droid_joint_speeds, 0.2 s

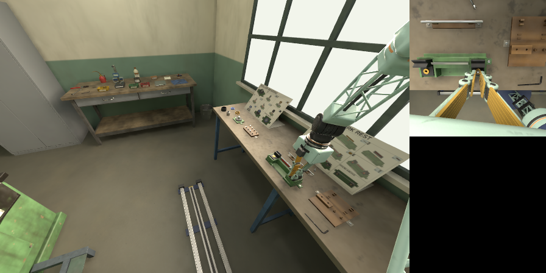R joints -4 36 116 0 27 53, 707 44 77, 0 0 -100, -77 -64 0, 13. Torso joints 147. Base. Camera 54 252 728, 68 38 -63, 49 -87 0

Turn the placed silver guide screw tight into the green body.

[0.02, -0.02, 0.03, 0.01, -0.02, -1.57, 0.93, 0.000, 0.000, 0.000, 0.00]
